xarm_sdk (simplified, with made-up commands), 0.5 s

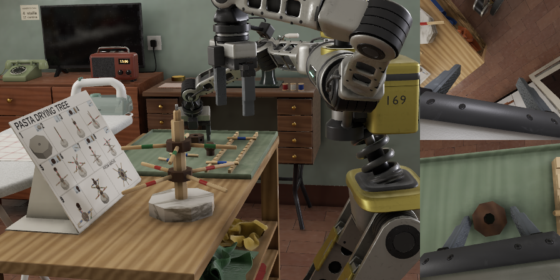R 436 -679 825, -1 -50 -87, -100 2 0, 77. L 300 345 1135, 0 0 -100, -42 91 0, 110. Base. Camera 301 1658 1391, 4 -97 -24, -100 -3 -4
right.set_servo_cartesian([435.6, -679.5, 825.1, 179.9, -30.1, -91.4])
right.set_gripper_position(598)
left.set_servo_cartesian([299.8, 344.8, 1135.0, -179.8, -0.1, -155.0])
left.set_gripper_position(850)
base.move(0.0, 0.0, 0.0)

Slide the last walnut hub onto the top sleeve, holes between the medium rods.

right.set_servo_cartesian([436.1, -679.0, 823.9, 180.0, -30.1, -91.9])
right.set_gripper_position(288)
left.set_servo_cartesian([299.6, 344.8, 1135.0, -179.8, -0.1, -155.0])
base.move(-0.2, 0.0, 0.0)
